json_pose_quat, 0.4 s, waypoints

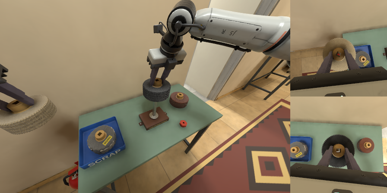R 547 -114 301, 36 9 -93, 24 -97 0, 45. L 429 384 323, 35 13 -93, 35 -94 0, 45. Base. Head -7 41. Camera 154 -10 553, 75 -9 -66, -12 -99 0
{"right": {"position": [0.547, -0.114, 0.301], "rotation": [0.023, -0.975, -0.121, -0.185], "gripper": 0.045}, "left": {"position": [0.429, 0.384, 0.323], "rotation": [0.033, -0.966, -0.175, -0.186], "gripper": 0.045}, "base": [0.000, 0.000, 0.000], "head": [-0.116, 0.715]}

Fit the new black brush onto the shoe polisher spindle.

{"right": {"position": [0.546, -0.114, 0.186], "rotation": [0.023, -0.975, -0.121, -0.186], "gripper": 0.035}, "left": {"position": [0.428, 0.383, 0.324], "rotation": [0.033, -0.966, -0.175, -0.187], "gripper": 0.035}, "head": [-0.119, 0.715]}
